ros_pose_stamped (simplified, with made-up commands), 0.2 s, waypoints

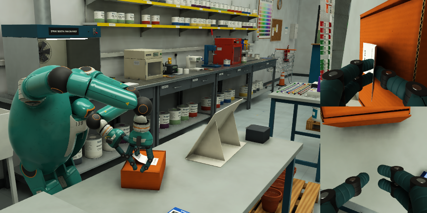R 559 -324 939, -6 0 -100, 99 14 -6, 12, tips 0 -15 145, 12 14 147, -12 14 146. L 475 -138 913, 84 0 -55, -55 -9 -83, 0, tips 0 7 145, 12 -5 146, -12 -5 146. Base. Camera 948 -1391 1438, -27 94 -23, 96 28 1
right_pose: {position: {x: 0.5595, y: -0.3239, z: 0.9395}, orientation: {x: -0.655, y: -0.755, z: 0.020, w: 0.022}}
right_gripper: {position: 0.0119}
right_thumb: {thumb_x: 0.0000, thumb_y: -0.0151, thumb_z: 0.1452}
right_index: {index_x: 0.0115, index_y: 0.0139, index_z: 0.1468}
right_middle: {middle_x: -0.0115, middle_y: 0.0138, middle_z: 0.1464}
left_pose: {position: {x: 0.4751, y: -0.1382, z: 0.9129}, orientation: {x: -0.648, y: 0.595, z: -0.351, w: 0.319}}
left_gripper: {position: 0.0000}
left_thumb: {thumb_x: 0.0000, thumb_y: 0.0074, thumb_z: 0.1450}
left_index: {index_x: 0.0115, index_y: -0.0051, index_z: 0.1459}
left_middle: {middle_x: -0.0115, middle_y: -0.0051, middle_z: 0.1460}
base: {forward: 0.0000, left: 0.0000, turn_left: 0.000}

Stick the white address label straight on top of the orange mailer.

right_pose: {position: {x: 0.5572, y: -0.3040, z: 0.9395}, orientation: {x: -0.654, y: -0.755, z: 0.032, w: 0.029}}
right_gripper: {position: 0.0121}
right_thumb: {thumb_x: 0.0000, thumb_y: -0.0150, thumb_z: 0.1459}
right_index: {index_x: 0.0115, index_y: 0.0142, index_z: 0.1470}
right_middle: {middle_x: -0.0115, middle_y: 0.0145, middle_z: 0.1467}
left_pose: {position: {x: 0.4753, y: -0.1381, z: 0.9130}, orientation: {x: -0.649, y: 0.596, z: -0.351, w: 0.319}}
left_thumb: {thumb_x: 0.0000, thumb_y: -0.0036, thumb_z: 0.1401}
left_index: {index_x: 0.0115, index_y: 0.0060, index_z: 0.1405}
left_middle: {middle_x: -0.0115, middle_y: 0.0058, middle_z: 0.1412}
base: {forward: 0.0000, left: -0.0001, turn_left: 0.000}
